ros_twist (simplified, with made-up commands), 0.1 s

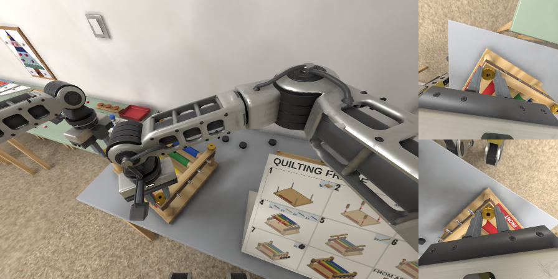R 291 132 134, 0 0 -100, -42 91 0, 27. L 457 357 134, 0 0 -100, 95 -31 0, 27. Base. Head 0 45. Camera 121 0 523, 71 0 -71, 0 -100 0

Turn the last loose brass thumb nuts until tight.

right_twist: {linear: {x: 0.000, y: 0.000, z: 0.000}, angular: {x: -0.01, y: 0.00, z: -2.10}}
right_gripper: {position: 0.000}
left_twist: {linear: {x: 0.000, y: 0.000, z: 0.000}, angular: {x: -0.02, y: -0.04, z: -2.07}}
left_gripper: {position: 0.000}
cmd_vel: {linear: {x: 0.000, y: 0.000}, angular: {z: 0.00}}
head: {pan: 0.00, tilt: 0.00}
